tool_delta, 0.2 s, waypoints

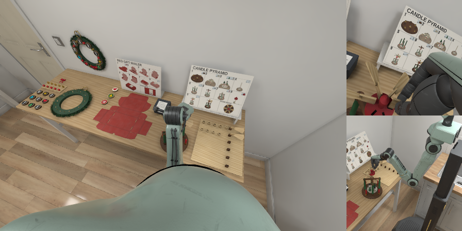R 37 633 449, -8 99 12, 55 -5 84, 0, tips 20 46 148, 22 64 150, 8 54 76, -13 52 67. Base. Camera 936, 0 80 60, 100 0 0

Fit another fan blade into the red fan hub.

R500500502500499497500t502511496i502489497m500500500r500500500
